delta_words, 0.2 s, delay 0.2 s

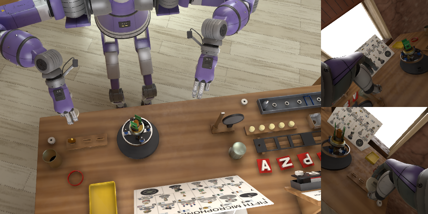R -312 983 483, 0 100 -1, 30 -1 -96, 42, tips 14 18 125, 24 74 125, 6 75 125, -10 42 56. L 161 904 549, -4 98 -21, 19 21 96, 46, tips 15 -16 124, 24 -77 125, 6 -77 125, -10 -40 66. Base. Camera 1147, 2 89 46, 100 -3 0

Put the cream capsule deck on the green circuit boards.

R right 114 up 29 near 20 cw 18 close 14t501515498i499493499m500493498r500500500 L down 1 tipaway 0 open 1t500500500i500499500m500500500r500500500 B500500500
